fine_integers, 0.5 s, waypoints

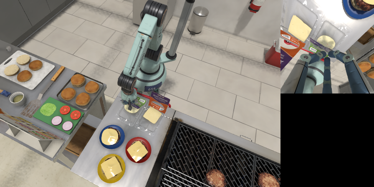R 261 -253 156, -11 10 -99, -70 -71 0, 8, tips 0 -12 146, 10 6 146, -10 6 146. Base. Camera 790 -442 1121, -49 24 -84, 35 93 5
26107,-25269,15621,-28517,11695,2132,794,0,-1201,14630,1034,584,14605,-1050,587,14603,0,0,0

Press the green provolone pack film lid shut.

29544,-29077,5954,-29150,11963,2,843,0,-1221,14640,1056,605,14618,-1073,609,14617,4,-6,-1
